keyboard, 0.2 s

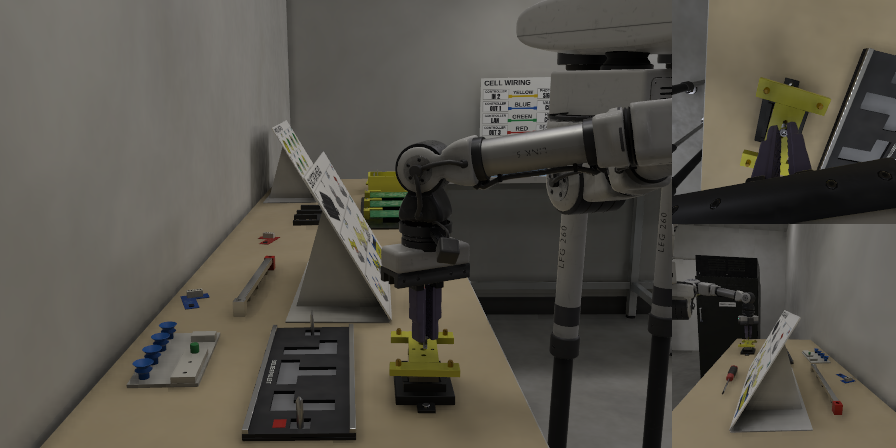R 114 340 872, 0 100 -1, -91 0 -41, 10. Base. Camera 436, 0 21 98, 100 2 0

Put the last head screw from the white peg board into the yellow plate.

> a1 f4 x10
